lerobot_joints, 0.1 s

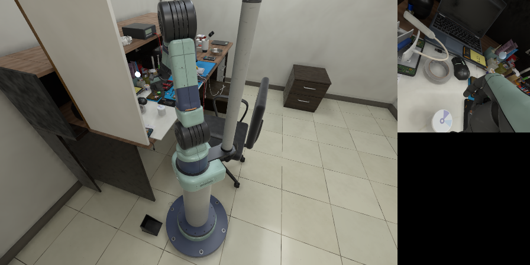R joints 88 12 -9 116 50 28 -73, 44 -469 147, 0 0 -100, 45 -89 0, 44, tips 15 6 124, 15 87 125, 6 44 75, -10 40 66, -21 39 59. Camera 214 477 698, -31 -66 -68, -91 42 0
{"j1.pos": 88.4, "j2.pos": 12.5, "j3.pos": -8.7, "j4.pos": 116.4, "j5.pos": 50.2, "j6.pos": 28.0, "j7.pos": -73.5, "grip.pos": 46, "thumb_x.pos": 14.6, "thumb_y.pos": 6.4, "thumb_z.pos": 124.4, "index_x.pos": 15.1, "index_y.pos": 87.3, "index_z.pos": 125.4, "middle_x.pos": 5.9, "middle_y.pos": 43.8, "middle_z.pos": 74.5, "ring_x.pos": -10.0, "ring_y.pos": 40.2, "ring_z.pos": 66.3, "little_x.pos": -21.5, "little_y.pos": 39.1, "little_z.pos": 59.2}

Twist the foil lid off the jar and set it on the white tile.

{"j1.pos": 90.0, "j2.pos": 15.4, "j3.pos": -5.9, "j4.pos": 119.4, "j5.pos": 58.8, "j6.pos": 20.7, "j7.pos": -79.0, "grip.pos": 46, "thumb_x.pos": 14.7, "thumb_y.pos": 5.8, "thumb_z.pos": 124.9, "index_x.pos": 15.1, "index_y.pos": 87.7, "index_z.pos": 125.7, "middle_x.pos": 6.0, "middle_y.pos": 43.9, "middle_z.pos": 74.6, "ring_x.pos": -10.1, "ring_y.pos": 40.2, "ring_z.pos": 66.5, "little_x.pos": -21.2, "little_y.pos": 39.1, "little_z.pos": 59.2}
